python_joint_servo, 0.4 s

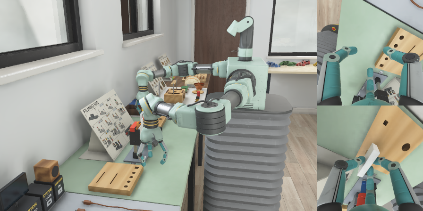R joints 85 30 -92 66 -123 100 5, 616 -228 91, 0 0 -100, -100 -1 0, 19, tips 0 -22 147, 12 8 147, -14 8 147. L joints 77 76 -81 115 119 -106 -54, 395 414 119, 0 0 -100, 59 81 0, 70, tips 0 43 147, 37 -21 147, -37 -21 146. Torso joints 427. Base. Camera 127 1389 670, 22 -93 -30, -97 -23 -2
right.servo_j([1.480, 0.518, -1.607, 1.155, -2.152, 1.753, 0.091])
right.gripper.move(0.019)
right.move_thumb(0.000, -0.022, 0.147)
right.move_index(0.012, 0.008, 0.147)
right.move_middle(-0.014, 0.008, 0.147)
left.servo_j([1.345, 1.330, -1.419, 2.008, 2.078, -1.847, -0.944])
left.gripper.move(0.070)
left.move_thumb(0.000, 0.043, 0.147)
left.move_index(0.037, -0.021, 0.147)
left.move_middle(-0.037, -0.021, 0.146)
torso.move(0.427)
base.move(0.000, 0.000, 0.000)

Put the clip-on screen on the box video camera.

right.servo_j([1.489, 0.519, -1.608, 1.158, -2.150, 1.761, 0.089])
right.gripper.move(0.015)
right.move_thumb(0.000, -0.021, 0.147)
right.move_index(0.014, 0.008, 0.147)
right.move_middle(-0.008, 0.005, 0.147)
left.move_middle(-0.038, -0.021, 0.146)
